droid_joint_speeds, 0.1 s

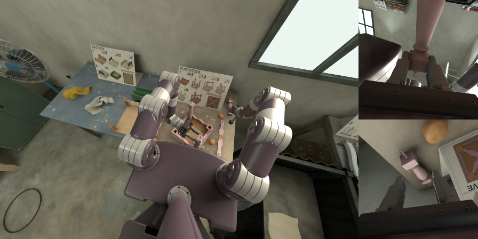R joints 12 63 21 82 -30 -21 31, 582 -265 859, 56 6 -83, 16 97 17, 53. L joints -4 77 8 112 -108 -86 -16, 249 -38 995, -38 -92 3, 92 -38 1, 35. Torso joints 819. Base. Camera 5 15 1674, 44 12 -89, 26 -97 0

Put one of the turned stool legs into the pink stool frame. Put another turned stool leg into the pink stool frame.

[0.04, 0.31, -0.25, -0.24, -0.82, 0.31, -0.18, 0.43, 0.00, 0.00, 0.00, 0.00, 0.00, 0.00, 0.00, 1.00, 0.000, 0.000, 0.000, 0.00]
